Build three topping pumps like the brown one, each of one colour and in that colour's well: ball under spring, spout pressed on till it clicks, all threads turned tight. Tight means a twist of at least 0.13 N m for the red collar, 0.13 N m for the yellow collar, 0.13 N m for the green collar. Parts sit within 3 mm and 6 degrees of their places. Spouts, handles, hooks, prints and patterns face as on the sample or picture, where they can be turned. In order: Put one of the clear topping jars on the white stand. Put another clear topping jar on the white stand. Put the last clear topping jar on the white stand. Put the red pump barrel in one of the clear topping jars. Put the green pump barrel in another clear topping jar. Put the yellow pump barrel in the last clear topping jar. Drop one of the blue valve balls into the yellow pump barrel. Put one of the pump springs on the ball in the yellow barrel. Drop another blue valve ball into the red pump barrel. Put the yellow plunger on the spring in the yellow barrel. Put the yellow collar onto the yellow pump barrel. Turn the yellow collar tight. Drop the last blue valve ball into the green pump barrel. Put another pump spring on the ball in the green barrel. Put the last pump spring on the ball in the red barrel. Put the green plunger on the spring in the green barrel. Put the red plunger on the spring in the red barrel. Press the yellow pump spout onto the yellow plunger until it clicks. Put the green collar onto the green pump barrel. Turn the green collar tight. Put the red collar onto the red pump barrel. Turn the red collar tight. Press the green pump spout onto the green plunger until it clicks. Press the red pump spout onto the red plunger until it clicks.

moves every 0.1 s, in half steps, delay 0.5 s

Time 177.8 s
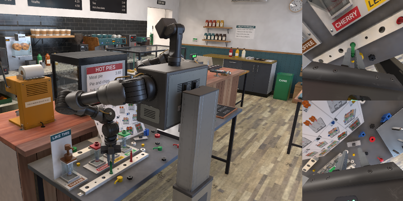C517 R483649705499600500591501540032e538554699 L449693568500600500598500519012e399596546

L515434595e528436564
L515434595e529436557
L515436595
L515436595
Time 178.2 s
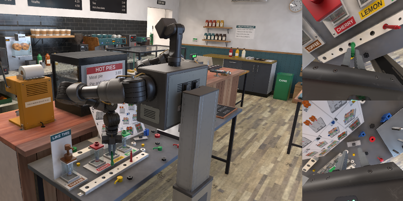C517 R483649705499600500591501540032e538554699 L451682575500600500598500519012e400587553

L515438595
L515440598501500498500e542448546
L515448602e554438552
L516460605e563448557
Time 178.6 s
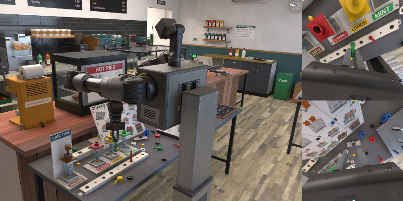C517 R483649705499600500591501540032e539554699 L453669593500600500598500519012e405575565

L516472609
L517482607
L515492595
L511498575
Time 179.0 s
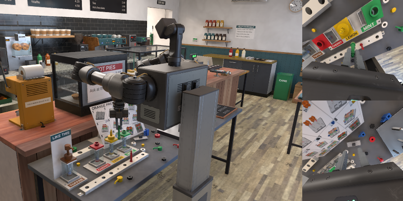C517 R483650705499600500591501540032e538554699 L456658612500600499598500519012e413564575

L506506550
L502510530
L502512514
L501510507
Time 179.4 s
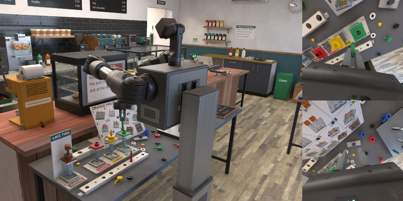C517 R483649705499600500591501540032e538554699 L459652633501600499598500519012e425558586

L499508502
L500506500
hold
hold
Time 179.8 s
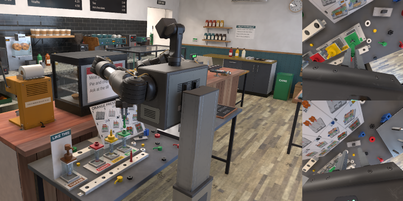C517 R483649705499600500591501540032e538554699 L461654642501600500598500519012e434559592

hold
hold
hold
L497506496
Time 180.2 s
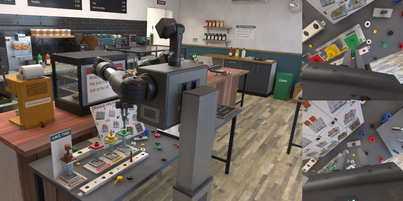C517 R483649705499600500591501540032e538554699 L461655643500600500598500519012e435560593

L496514494
L496518494
L499520497
L498524499
L500532500501500503500
L500538500
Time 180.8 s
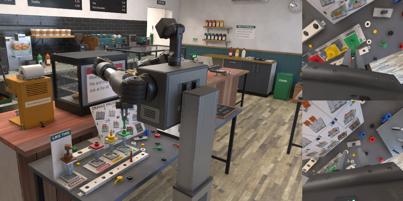C517 R483649705499600500591501540032e538554699 L461656642500600500598500519012e435561593

L500542500
L500540500
L498538499
L500534500
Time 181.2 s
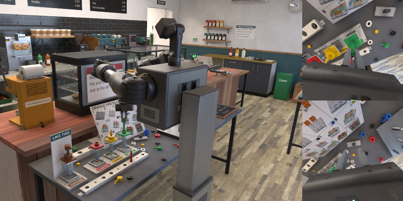C517 R483649705499600500591501540032e538554699 L460660642500600500598500519012e434563593

L500530500
L501514498
L501504498
L498502499
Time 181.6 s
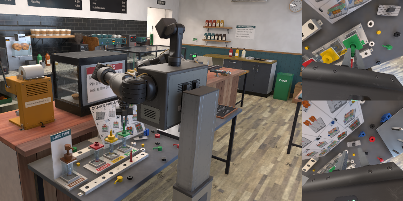C517 R483649705499600500591501540032e538554699 L460667642499600500598501519012e435569594

hold
hold
hold
L500504500500498500517
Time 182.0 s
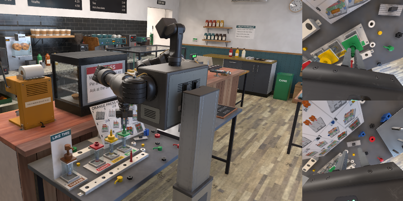C517 R483649705499600500591501540032e538554699 L460670642499600500598501519012e436572594

hold
hold
hold
hold
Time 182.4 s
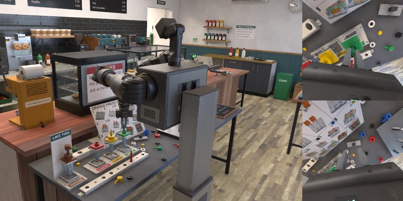C517 R483649705499600500591501540032e538554699 L460670642499600500598500519012e435571594

hold
L501498498
hold
hold
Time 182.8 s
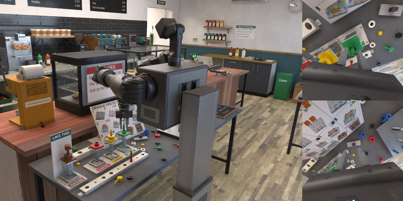C517 R483649706499600499591501540032e538554699 L460671642500600500598500520029e436572594

L498488499
L500472500
L501452498
L502440496
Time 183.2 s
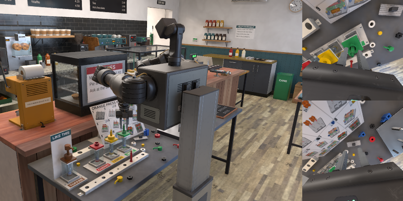C517 R483649705499600500591501540032e538554699 L460671642499600500598501520029e436572594

L502442492
L506458483
L515488467
L522516448e476502486
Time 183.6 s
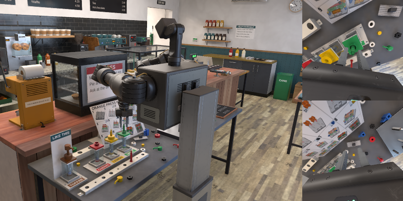C517 R483649706499600499591501540032e538554699 L460667642499600500598501520029e435570594

L526540430
L533556418
L535566413
L536568411
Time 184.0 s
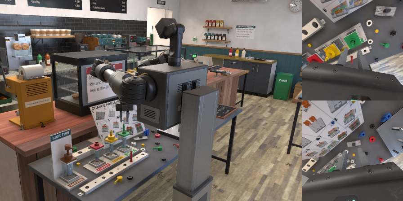C517 R483649705499600499591501540032e538554699 L461658640499600500598501520029e433563592

L535566413
L535564414
L530558428
L522550444
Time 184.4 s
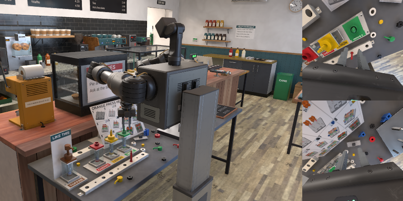C517 R483649705499600499591501540032e538554699 L466666626499600500598501520029e429566590

L514538464
L509528478
L505518491
L502514496
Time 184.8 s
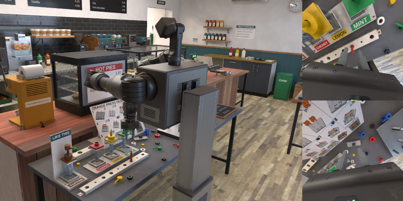C517 R483649705499600499591501540032e538554699 L473678610499600500598501520029e426577587

L500508500
L500506500
hold
hold
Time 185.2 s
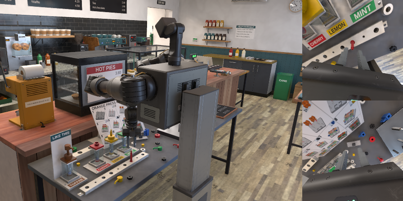C517 R483649705499600500591501540032e538554699 L476686603499600500598500520029e426585586

hold
L499512497e499502502
L500524496
L500536496
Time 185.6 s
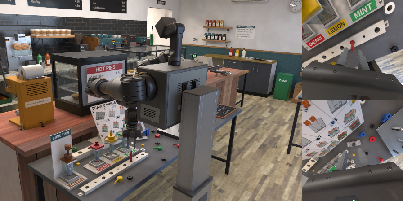C517 R483649705499600500591501540032e538554699 L476687603499600500598501520029e427587586

L501540498
L499540497
L498534499501500498500
L500520500
hold
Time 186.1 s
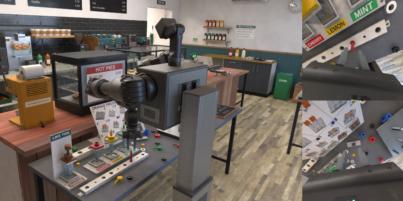C517 R483650705499600500591501540032e539554699 L476690603499600500598501520029e427588586

hold
L500500500500500500480
hold
hold
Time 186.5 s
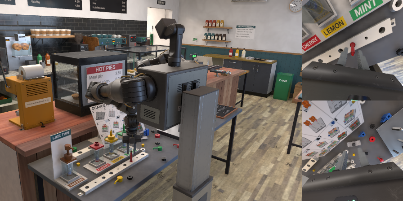C517 R483649705499600500591501540032e539554699 L476697602500600500598500520029e428594585

hold
hold
hold
L500498500
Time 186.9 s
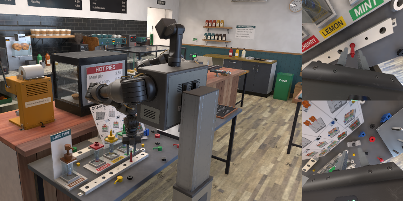C517 R483649705499600500591501540032e539554699 L476698602500600500598500520023e427595585

L500488500
L500472500
L496452498
L490436497
L469426495
L446424491
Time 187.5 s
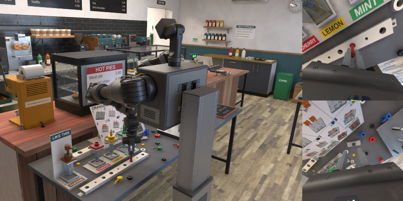C517 R483649705499600500591501540032e539554699 L476698602500600500598500520011e427595585

L426422487
L416424484
L411422486e443418440
L415424486
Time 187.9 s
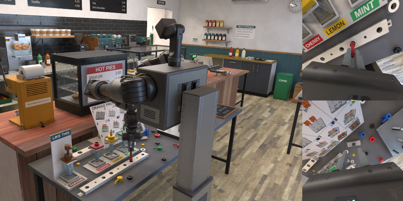C517 R483649705499600499591501540032e539554699 L475690602500600500598500520011e425589585

L415424486
L413426485
L404434485
L403446484
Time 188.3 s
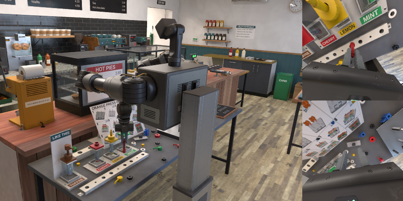C517 R483649705499600499591501540032e539554699 L462675600500600501598500520011e415575577

L409466485
L426482487
L448498492
L469506495
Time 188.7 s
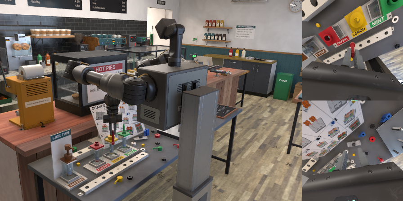C517 R483649705499600499591501540032e539554699 L446660598500600501598500520011e405560564

L485512499
L494512499
L498508499
L498504499
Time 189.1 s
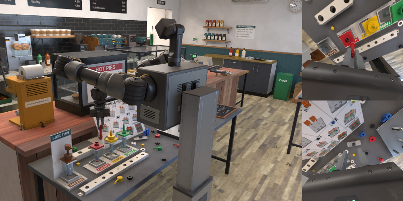C517 R483649705499600500591501540032e539554699 L429653595501600500598499520011e398554550

hold
hold
hold
hold
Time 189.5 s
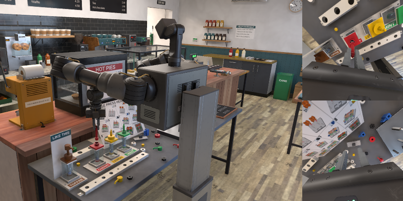C517 R483649705499600500591501540032e539554699 L424654594501600500598499520011e397555548

hold
L502508501
L501514503499500502500
L501520503e504506513
L501520503
L501526503
L500532500
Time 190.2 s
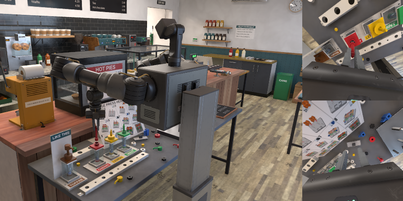C517 R483649705499600500591501540032e539554699 L424655594500600500598500520011e397556548

L498538499
L498542499
L500542500
L500538500
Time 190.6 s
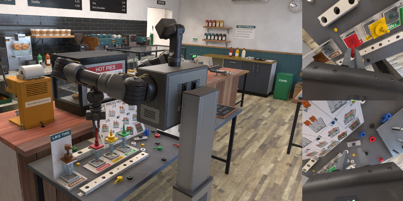C517 R483649705499600500591501540032e539554699 L424658595500600500598500520011e398557550

L500532500
L500528500
L500512500
L501506498
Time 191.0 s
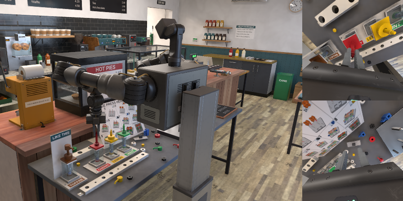C517 R483649705499600500591501540032e539554699 L424665595500600500598500520011e398562551

L500504500
hold
hold
hold
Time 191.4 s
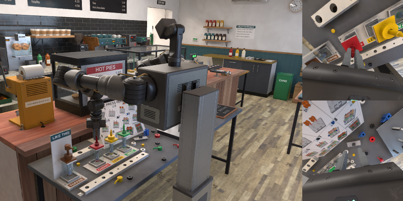C517 R483649705499600500591501540032e539554699 L424670595499600500598501520011e398567552

hold
L500502500500500500517
hold
L500502500498498499500
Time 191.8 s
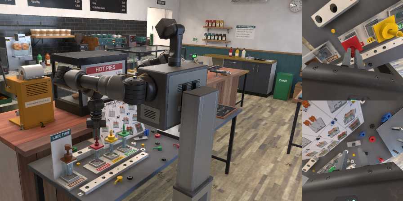C517 R483650705499600500591501540032e539554699 L424670595499600500598501520011e398567552

hold
hold
hold
hold
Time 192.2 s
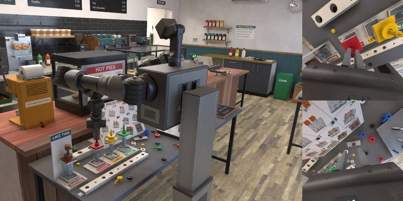C517 R483649705499600500591501540032e539554699 L424670595499600500598501520011e398567552

hold
L500486500
L500472500
L501450498
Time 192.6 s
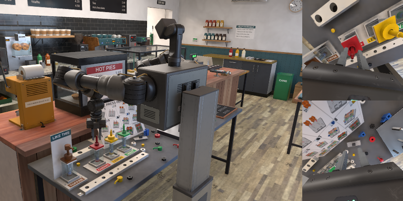C517 R483649705499600500591501540032e539554699 L424671595500600499598501521028e398567552

L504440493500500500518
L514444485502506501500
L530466472500512500500e500468491
L548500455500522500500
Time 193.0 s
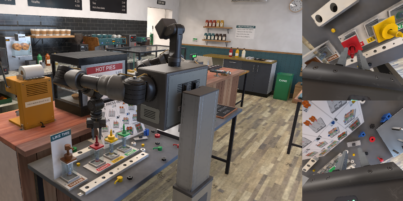C517 R483649705499600500591501540032e539554699 L424669595500600499598501521028e398567552

L561530441498530499500
L567558433498534499500
L567574435500534500500
L562582440500534500500
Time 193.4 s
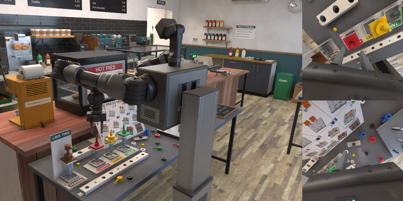C517 R483649705499600499591501540032e539554699 L426659593499600500598501518046e397559550

L564586440500534500500
L561586441500534500500e516592522
L564586440501534498500e519608507
L562584440500534500500e518618496
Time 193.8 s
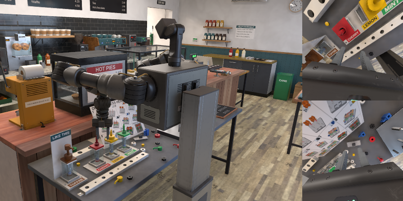C517 R483649705499600499591501540032e539554699 L437665582499600500600501499046e397562550

L561584441500534500500
L553576448500530500500e526606484
L541564458500524500500e523596469
L528548472500516500500e515572467
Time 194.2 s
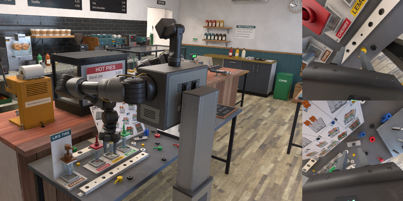C517 R483649705499600500591501540032e539554699 L449682571499600500597501476046e399579554

L515534483500510500500
L507522495
L504516497
L500510500
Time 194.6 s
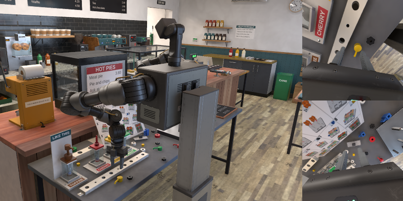C517 R483649705499600500591501540032e539554699 L460697560499600500590501456046e404601553

hold
L500502500
hold
hold
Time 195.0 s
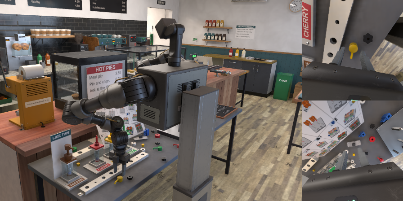C517 R483649705499600500591501540032e539554699 L463704557500600500587500451046e406612548

hold
L501508498500496500500
L504518496500494500500
L504530496501494498500
L502534496
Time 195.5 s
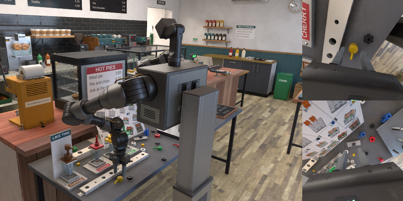C517 R483649705499600500591501540032e539554699 L463705557499600500587500451046e406612547

L498532499
L500526500500500500470
L500514500
hold
hold
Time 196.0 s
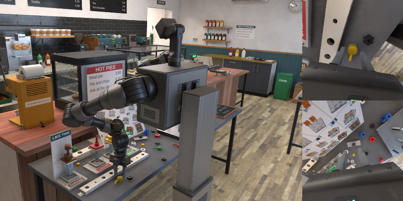C517 R483649705499600500591501540032e539554699 L464708557500600500588500453046e407615545

hold
hold
L500498500
L500488500
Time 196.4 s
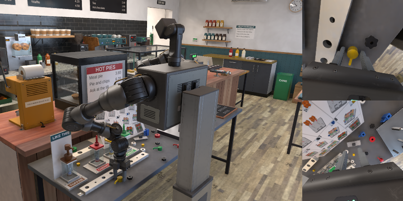C517 R483649705499600500591501540032e539554699 L464713557500600500589500454044e407618542

L499474502
L499452506500496500500
L497434514500490500500
L488422537500474500500
L481418560499458502500
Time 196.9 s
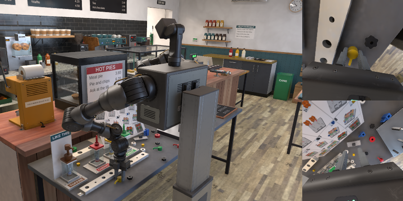C517 R483649705499600500591501540032e539554699 L464713556500600500589500454030e407618542

L474418577497446501500e492412561
L474418583498440499500e493406553
L472416582500440500500e493402544
L473416580500440500500e500390545
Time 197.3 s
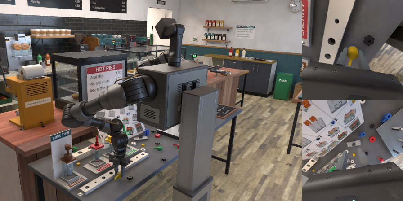C517 R483649705499600500591501540032e539554699 L463703558500600501591500458030e405610548

L473416580500440500500e503394538
L474418583500440500500e503406526
L474418583500442500500e504420518
L474420583500442500500e510426516
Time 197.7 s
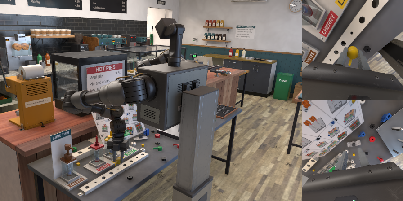C517 R483649705499600500591501540032e538554699 L459689571500600500599500487030e404597557

L472424587500440500500
L470434590500442500500e520436523
L471454584500448500500e523444525
L475474572502458501500e523464525
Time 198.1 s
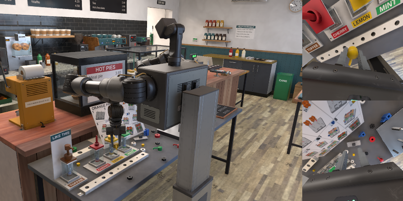C517 R483649705499600500591501540032e538554699 L454673586500600500596500527030e404577563

L482494554502470501500e515492519
L489506535502480501500e509504513
L494512517500490500500
L497512505
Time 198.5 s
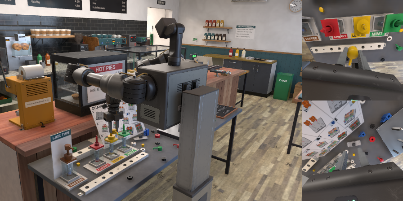C517 R483649705499600500591501540032e538554699 L448659603500600499578500562030e407564567

L499508502
L500506500
hold
hold
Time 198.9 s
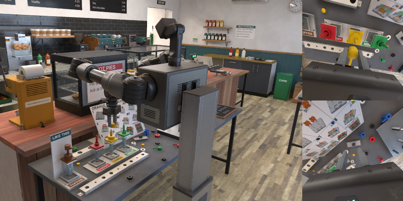C517 R483649706499600499591501540032e539554699 L445656614500600500562500578030e410560571

hold
hold
hold
L497502505500498500500
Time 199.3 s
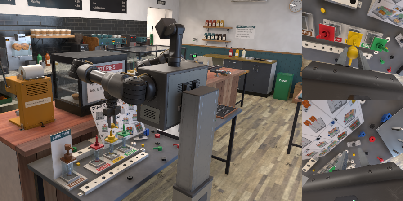C517 R483649705499600500591501540032e539554699 L444658615500600500561500579030e411561572

L493506510
L491512513502498501500
L490514511
L495514506
L498514504
L502514501
